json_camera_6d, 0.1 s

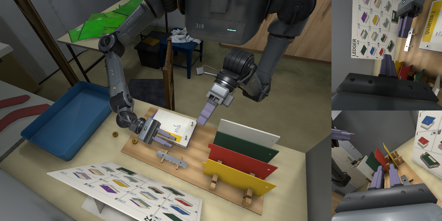R 21 118 639, 88 39 -28, -44 88 -17, 19. L 116 33 540, -49 85 19, 35 -1 94, 0. Base. Camera 704, -7 -63 -77
{"right": {"position": [0.021, 0.118, 0.639], "rotation": [-0.181, -0.276, -0.944, -0.444, 0.879, -0.172], "gripper": 0.019}, "left": {"position": [0.116, 0.033, 0.540], "rotation": [-0.801, -0.523, 0.293, 0.348, -0.008, 0.937], "gripper": 0.000}, "base": [0.000, 0.000, 0.000]}

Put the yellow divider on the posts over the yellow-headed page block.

{"right": {"position": [0.039, 0.135, 0.625], "rotation": [-0.138, -0.415, -0.899, -0.446, 0.836, -0.318], "gripper": 0.019}, "left": {"position": [0.116, 0.033, 0.539], "rotation": [-0.800, -0.524, 0.293, 0.348, -0.008, 0.937], "gripper": 0.000}, "base": [0.000, 0.000, 0.000]}
